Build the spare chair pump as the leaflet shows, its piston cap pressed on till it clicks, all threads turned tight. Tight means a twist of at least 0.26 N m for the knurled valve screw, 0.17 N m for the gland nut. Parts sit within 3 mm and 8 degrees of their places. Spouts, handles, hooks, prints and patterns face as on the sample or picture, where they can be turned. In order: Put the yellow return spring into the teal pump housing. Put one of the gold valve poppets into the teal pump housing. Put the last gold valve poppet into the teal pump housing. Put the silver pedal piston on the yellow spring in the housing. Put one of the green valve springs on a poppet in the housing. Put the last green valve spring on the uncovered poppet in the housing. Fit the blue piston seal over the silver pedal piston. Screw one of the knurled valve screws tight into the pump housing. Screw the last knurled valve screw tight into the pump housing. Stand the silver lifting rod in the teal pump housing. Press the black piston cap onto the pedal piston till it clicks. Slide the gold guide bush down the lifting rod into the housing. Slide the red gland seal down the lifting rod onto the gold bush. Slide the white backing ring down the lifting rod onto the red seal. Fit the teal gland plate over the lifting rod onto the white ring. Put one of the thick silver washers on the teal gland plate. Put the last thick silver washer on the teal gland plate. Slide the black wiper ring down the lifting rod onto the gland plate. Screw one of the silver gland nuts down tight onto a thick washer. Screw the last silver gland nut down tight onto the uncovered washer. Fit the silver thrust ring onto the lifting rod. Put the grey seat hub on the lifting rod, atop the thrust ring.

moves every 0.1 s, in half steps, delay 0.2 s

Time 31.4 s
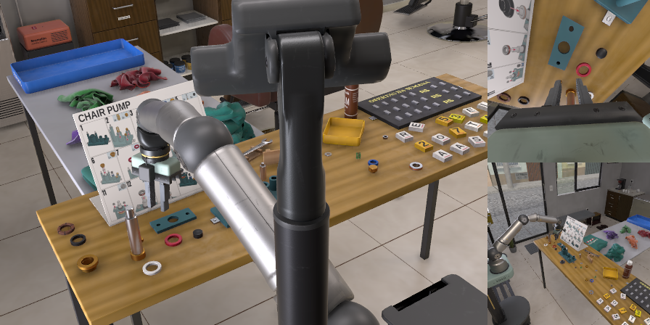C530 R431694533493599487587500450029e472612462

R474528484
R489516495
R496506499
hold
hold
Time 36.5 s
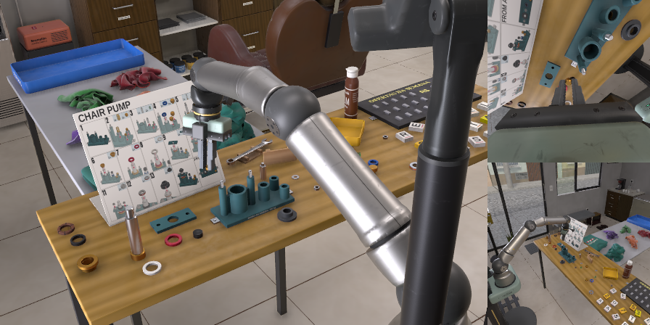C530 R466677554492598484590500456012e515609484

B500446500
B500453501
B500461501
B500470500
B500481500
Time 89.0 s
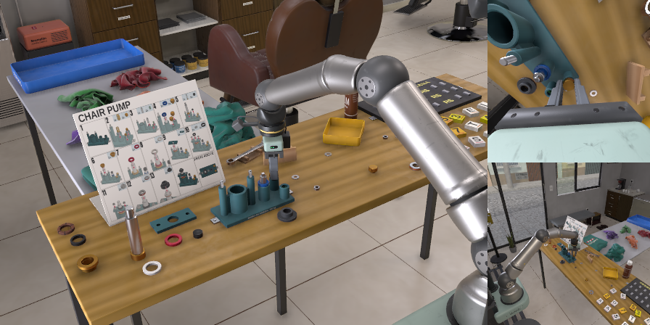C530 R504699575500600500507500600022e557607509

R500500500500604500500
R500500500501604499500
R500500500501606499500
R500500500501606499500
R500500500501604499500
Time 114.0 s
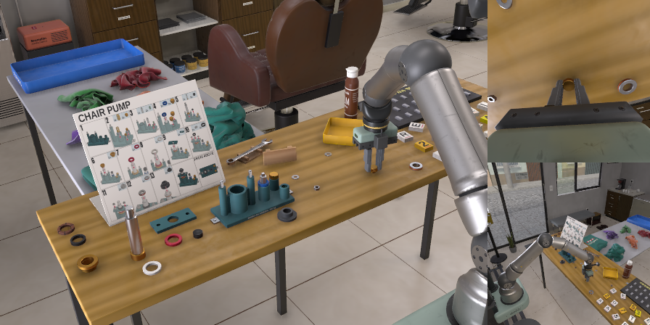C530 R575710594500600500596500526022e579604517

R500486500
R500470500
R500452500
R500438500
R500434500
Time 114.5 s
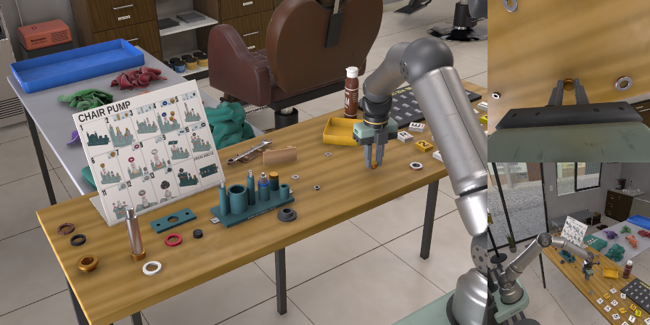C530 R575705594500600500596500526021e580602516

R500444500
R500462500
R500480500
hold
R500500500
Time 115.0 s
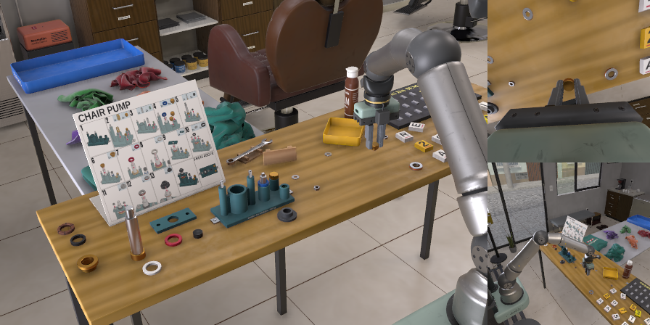C530 R575691594500600500596500526021e581597511

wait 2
B500503500
B500512500
B500523500
B500535500
B500545500
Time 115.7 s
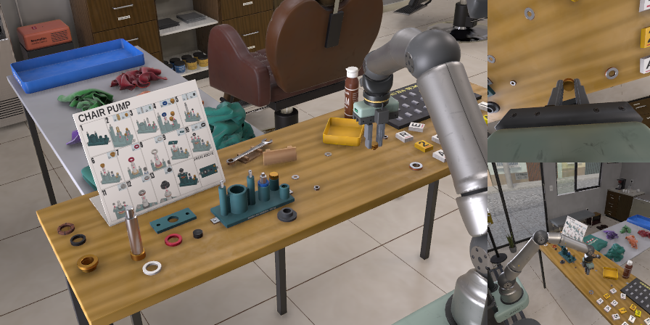C530 R573691593500600500596500526021e580597510

B500553500
B500559500
B500563500
B501564501
B501562501
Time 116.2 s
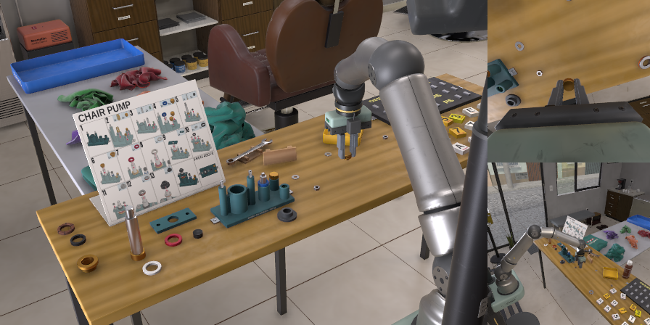C530 R551691580500600500596500526021e558597497

B499558500
B500552500
B501544500
B500535500
B500524500
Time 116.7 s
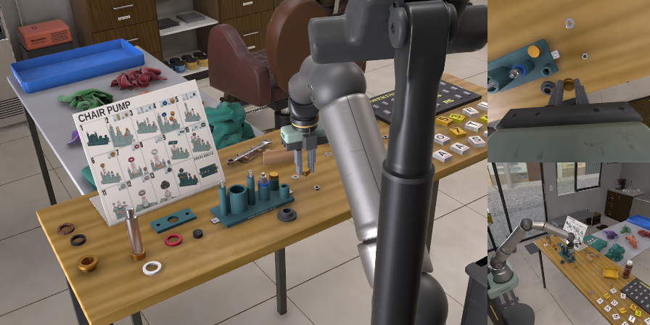C530 R522691563500600500596500527021e529597480

B500512500
hold
hold
hold
hold
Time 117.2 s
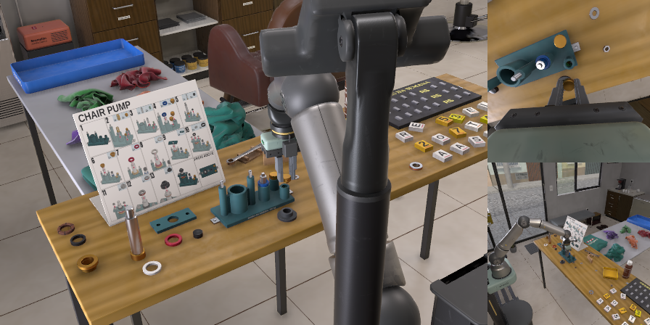C530 R512691557500600500596500526021e519597475

hold
R500500500500496500500
R499500501500492500500
R499500504500486500500
R500500506500480500500
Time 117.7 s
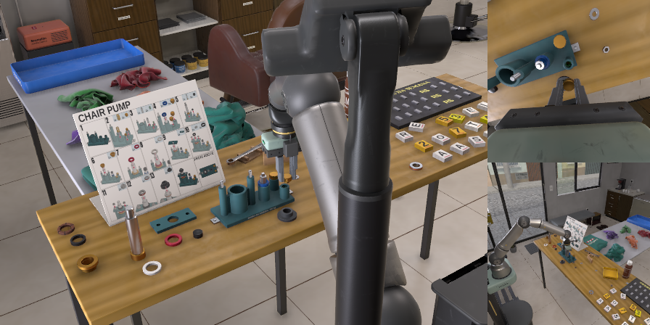C530 R512691558500600500596500529021e519597475

R500500506500472500500
R499502507500468500500
R497502509500466500500
R497500509500464500500
R497500509500464500500
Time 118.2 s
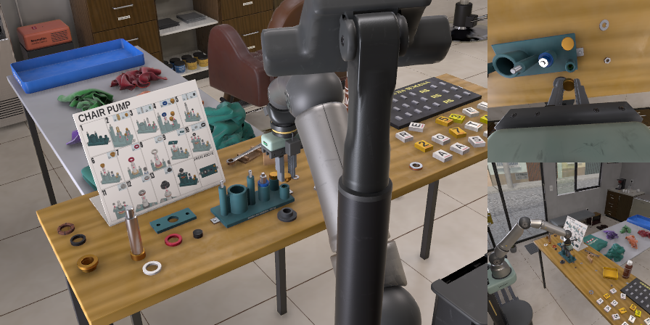C530 R512691559500600500586500550021e521597476

R497502509500466500500
R499502510500466500500
R497502509500466500500
R499502507500466500500
R499500507500464500500
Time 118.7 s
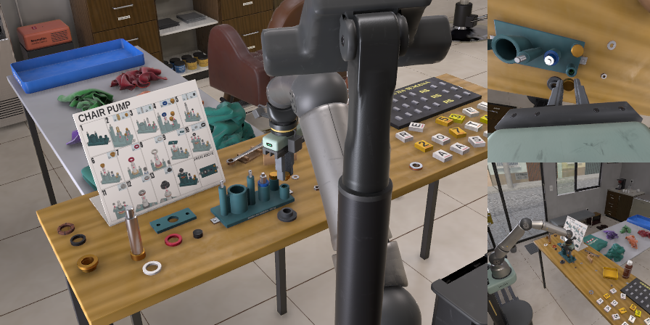C530 R511692562500600500564500576021e523599478

R497500509500464500500
R496502507500466500500
R499502507500472500500
R500500506500478500500
R499500504500484500500
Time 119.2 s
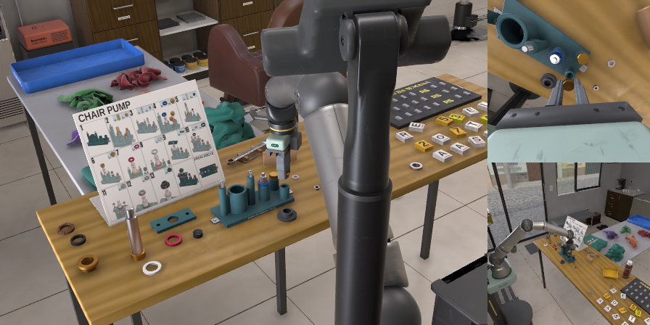C530 R511692564500600500536500593021e525601480

R499500501500490500500
hold
hold
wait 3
R500500500500498500500
hold
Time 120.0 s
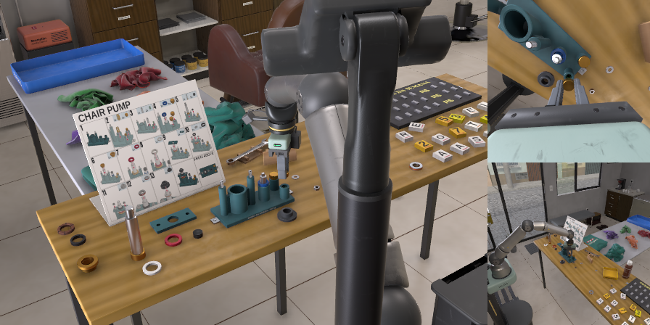C530 R511692565500600500526500597021e526602481

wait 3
R501500501
hold
R501500501
hold
hold
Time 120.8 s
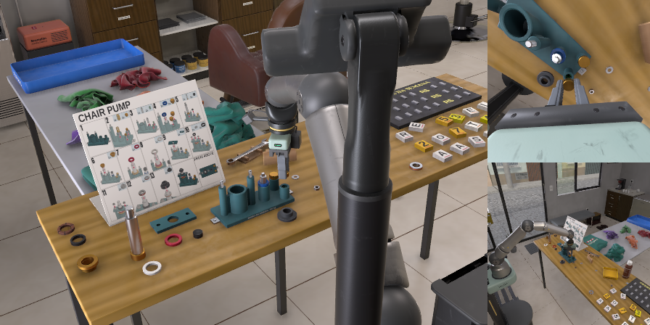C530 R511692565500600500525500597021e526602482

R500506500
R501516499
R503526500501500501500
R501528501
R500524500
R499516499
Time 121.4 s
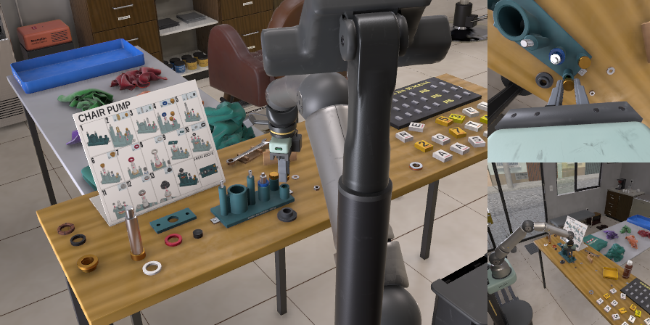C530 R511696565500600500525500597021e526602482

R501506501
hold
hold
R501504501500524500500
R501504501500550500500
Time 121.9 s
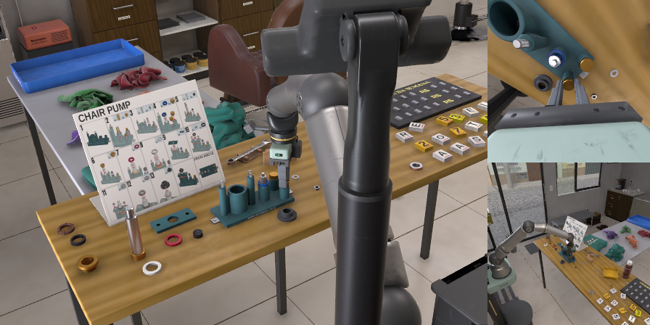C530 R511699565500600500525500597021e526603483

R501504501500578500500
R504504501500600500500
R504504501500608500500
R504504501500610500500
R503504500500610500500
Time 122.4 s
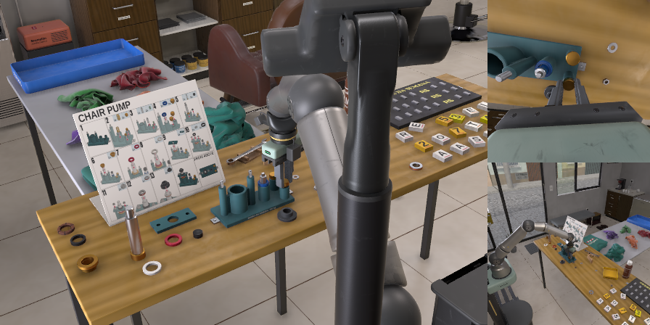C530 R511699565500600500579500562021e522604482

R504502498500610500500
R504502498500610500500
R504502498499610501500
R504502498499610501500e465512497
R504502498500612500500
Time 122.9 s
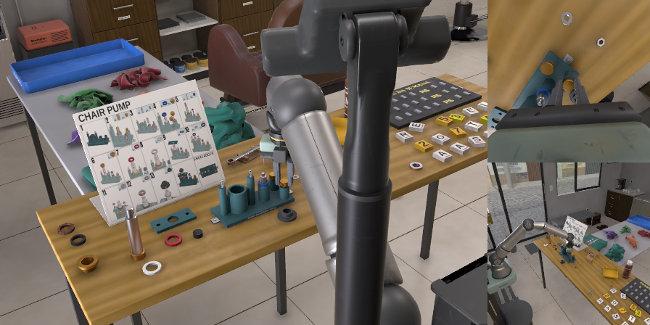C530 R511699565500600501593501464021e514605481

R503502497499612499500
R503502497499610499500
R503502497500610500500
R503502497500610500500
R503502497499610499500
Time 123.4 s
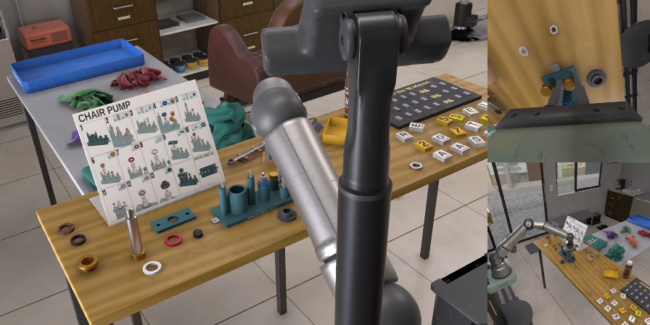C530 R511699565499600501516501401021e506608480

R500500497497610500500
R500500497499610499500
R500500497497606500500
R500500497499588501500
R500500497500564500500
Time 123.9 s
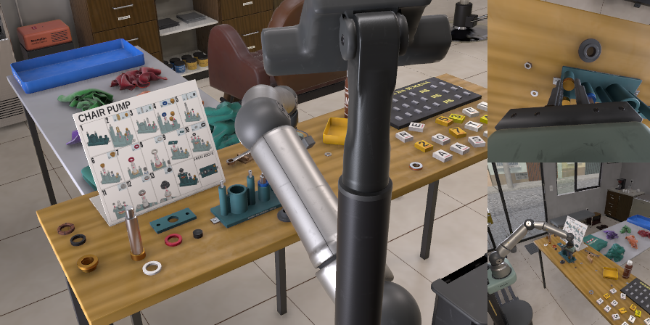C530 R511699565500600501423500436021e498612479

R500500497500534500500
hold
hold
R500500497497500500511
hold
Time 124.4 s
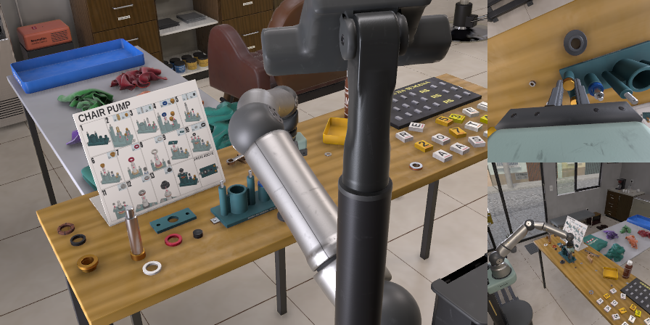C530 R511699565500600501404500471021e495614479

R500500500500496500500
R501500501500476500500
R501500501500452500500
R501500501500424500500e514490500
R500498500500402500500
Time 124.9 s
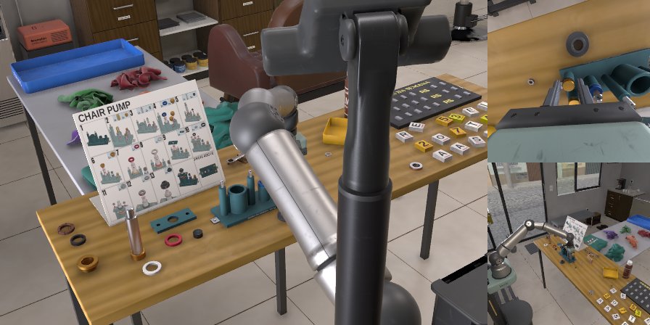C530 R511699564500600500409500459032e496614479

R500498500500394500500
R500500500501392501500
R500500500500390500500
R500500500500392500500
R500500500500392500500
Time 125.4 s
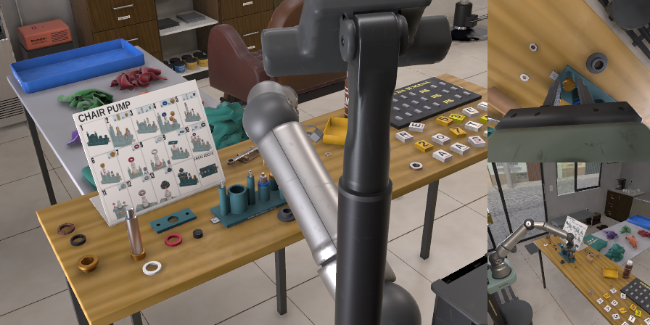C530 R511699564500600500480500402032e502610479

R501500499500392500500
R500500500500392500500
R500500500500392500500e523494505
R500500500500392500500
R500500500500392500500
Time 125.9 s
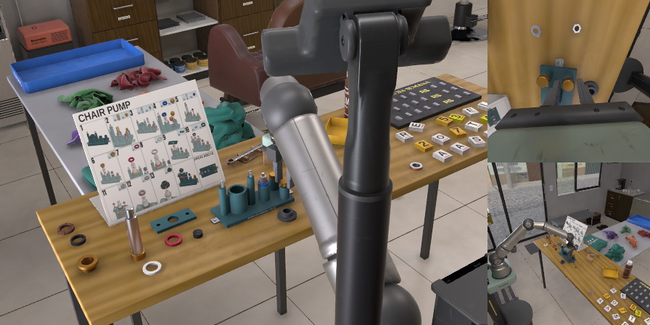C530 R511699564500600500574500433032e510606480

R500500500500390500500
R500500500500390500500
R500500500500392500500
R500500500500392500500
R500500500500392500500
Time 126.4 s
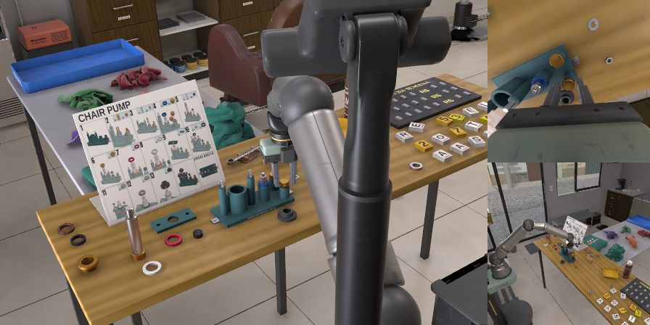C530 R511699564499600500595500530032e518604481

R500500500500392500500
R500500500500392500500
R500500500500394500500
R500500500500414500500
R500500500500440500500
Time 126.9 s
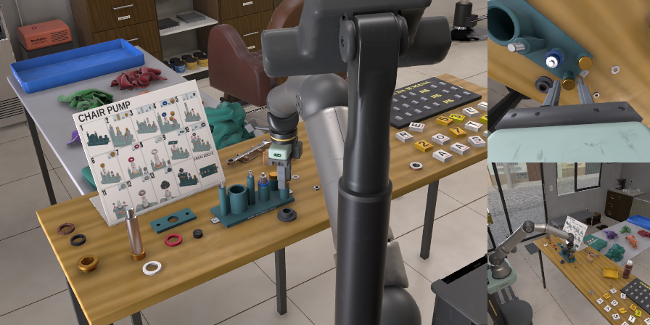C530 R511699564499600500523500597032e526604483

R500500500500468500500
R500500500500490500500
hold
R500500500500500500467
hold
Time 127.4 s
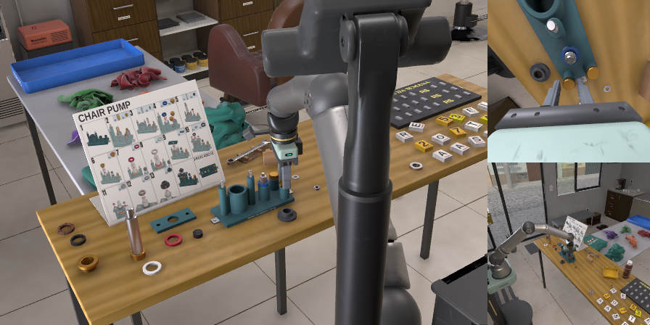C530 R511699565500600500484500599032e530604484

hold
hold
R500500500500504500500
R500500500500524500500
R500500500500548500500
R500500500500576500500
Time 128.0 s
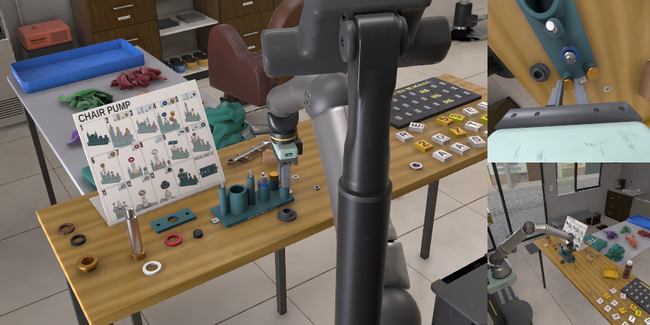C530 R511699565500600500485500599020e530604484

R500500500500598500500
R500500500500606500500
R500500500500608500500e463500492
R500500500500608500500
R500500500500608500500
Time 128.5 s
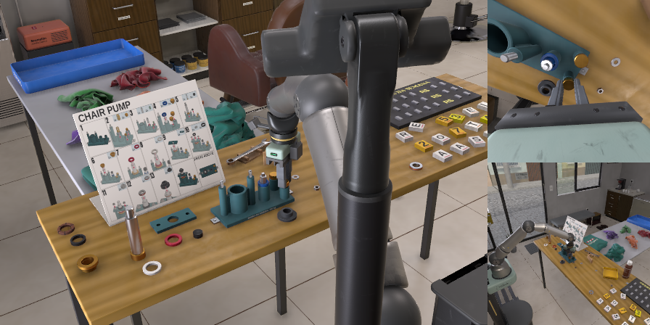C530 R511699564499600500556500583020e524604483

R501500501500610500500
R501500501500610500500
R501500501500608500500
R501500501500608500500
R501500501500608500500
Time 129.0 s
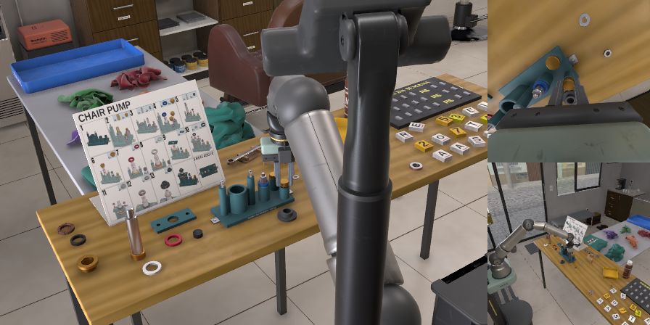C530 R511699564500600500600501493020e515605481

R503500500500608500500
R503500500500610500500
R503500500500610500500
R503500500500608500500
R503500500499608499500
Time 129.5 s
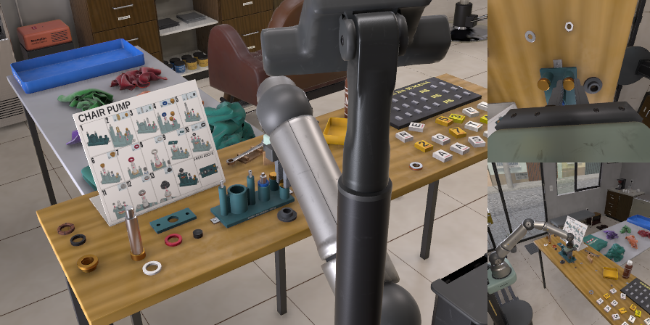C530 R511699565499600500545501411020e507607480

R503500500499610499500
R504500498500608500500e467520497
R504500498500608500500
R504500498499606499500
R503500497499586499500
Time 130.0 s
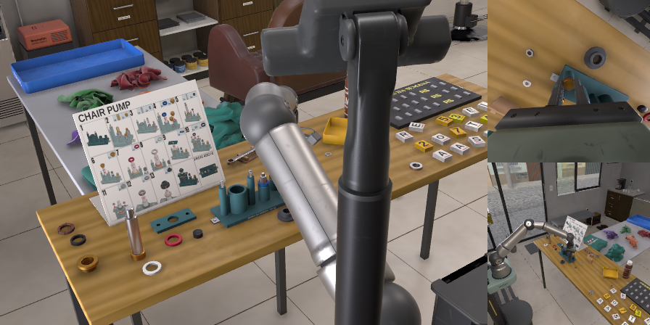C530 R511699565499600501446500416020e500612479

R503500497497562500500
R503500497497534500500
hold
hold
R503500497500498500512
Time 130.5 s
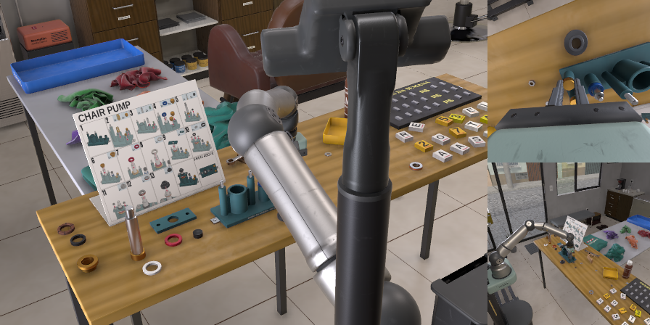C530 R511699565500600501405500470020e495615479

hold
hold
hold
R500500500499496499500
R500500500499476499500
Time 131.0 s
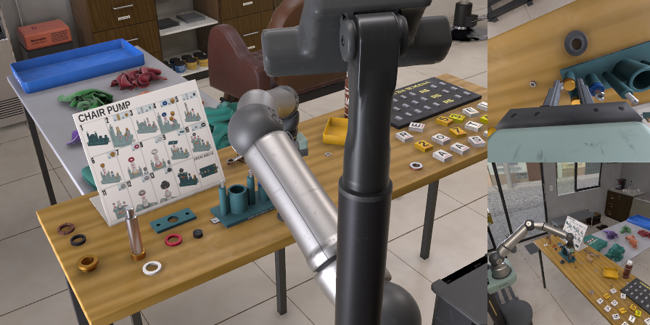C530 R511699565500600501404500471032e495615479

R499502499500452500500
R500500500500424500500
R500500500500402500500
R500500500500394500500
R500500500500392500500
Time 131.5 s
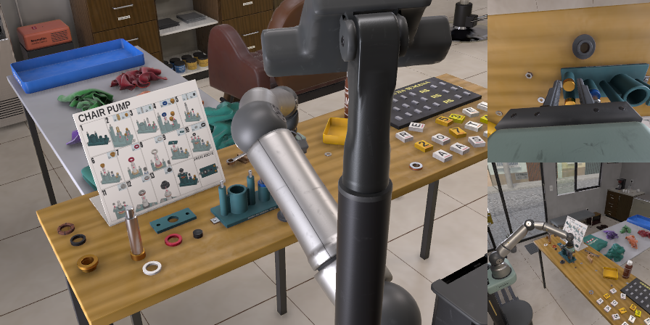C530 R511699564500600500421500439032e497613479

R500498500499390501500
R500500500500392500500
R500500500500392500500e523488502
R500500500500392500500
R501500501500392500500
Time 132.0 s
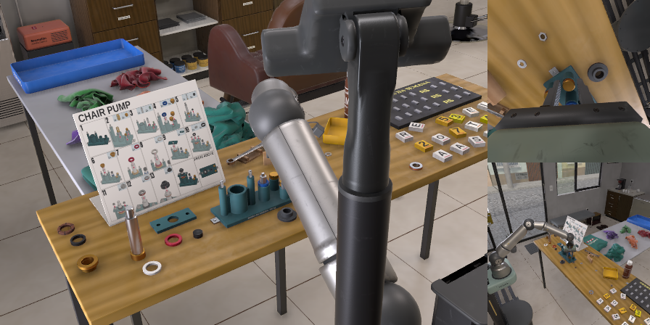C530 R511699565500600500511500401032e505608480

R501498499500392500500
R500500500500392500500
R500500500500392500500
R500500500500390500500
R500500500500390500500
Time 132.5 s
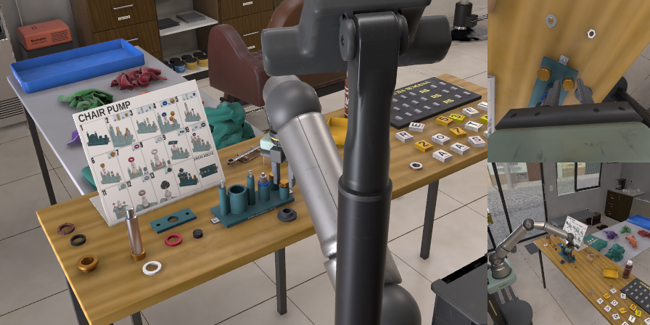C530 R511699564500600500591500459032e513605481

R500500500500392500500
R500500500500392500500
R500500500500392500500
R500500500500392500500
R500500500500392500500e521500504
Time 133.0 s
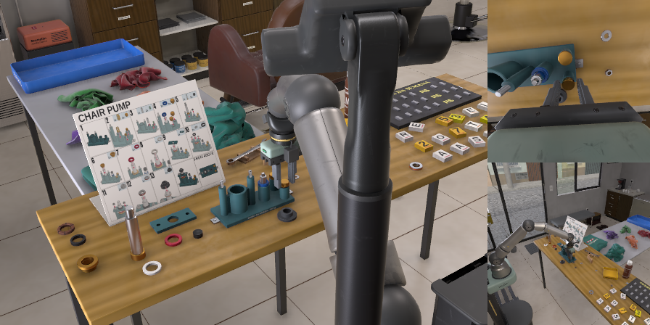C530 R511699564500600500581500558032e521604482

R500500500500396500500
R500500500500414500500
R501500501500438500500
R500500500500468500500
R499500499500490500500
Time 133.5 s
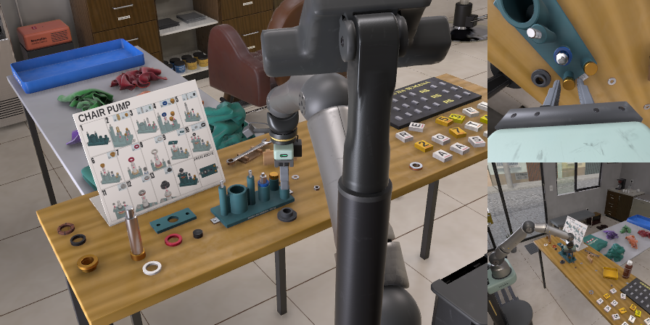C530 R511699564500600500499500600032e528604483

R500500500
R500500500500500500468
hold
hold
hold
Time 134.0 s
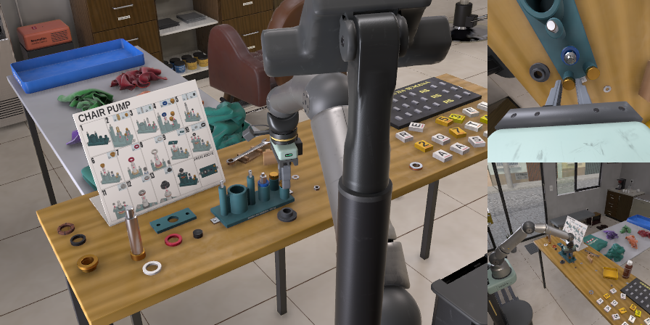C530 R511699565500600500484500599022e529604484

R500500500500504500500
R500500500500524500500
R500500500500548500500
R500500500500576500500
R500500500500598500500
R500500500500608500500
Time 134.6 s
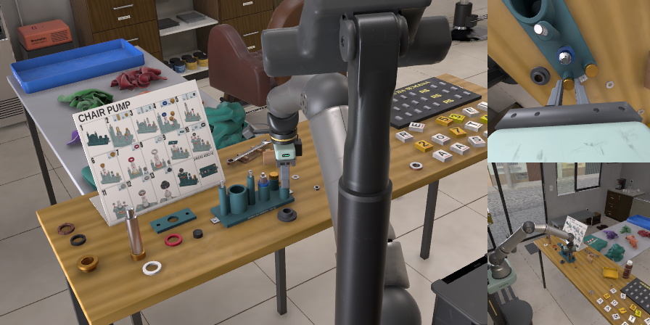C530 R511699565500600500502500600022e528604483

R500500500500610500500
R500500500500608500500
R500500500500608500500
R501500501500608500500
R501500501500608500500
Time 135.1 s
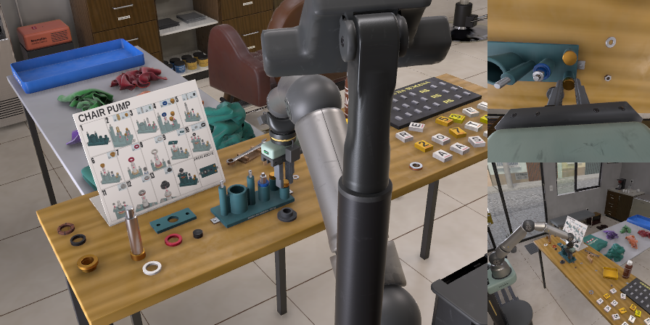C530 R511699564500600500585500553022e520604482

R501500501500610500500
R501500501500610500500
R501500501500608500500
R503500500500608500500e466512495
R503500500500608500500
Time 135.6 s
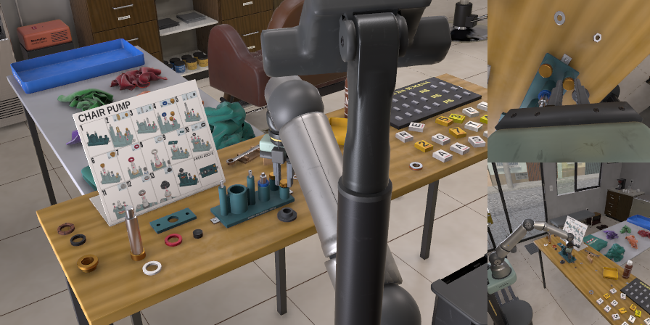C530 R511699564500600500588500453022e512606481

R503500500500608500500
R503500500500610500500
R503500500499610499500
R504500498499608499500
R504500498500608500500
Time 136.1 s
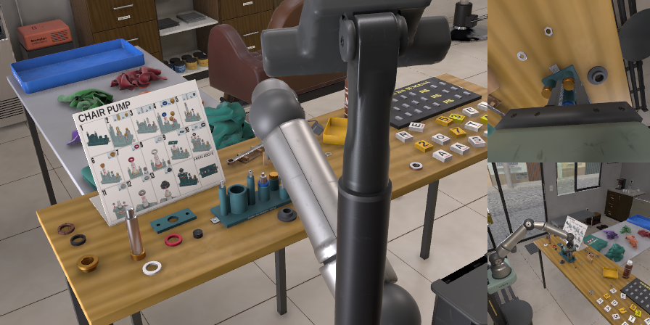C530 R511699565499600500505500400022e504609480

R504500498499610499500
R504500498499606499500
R503500497499586499500
R503500497499560499500
R503500497500532500500
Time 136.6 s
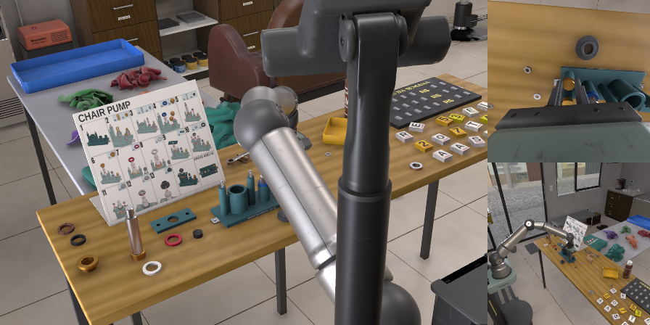C530 R511699565499600501417500444022e497614479

hold
R503500497497502500500
hold
hold
R503500497500498500511
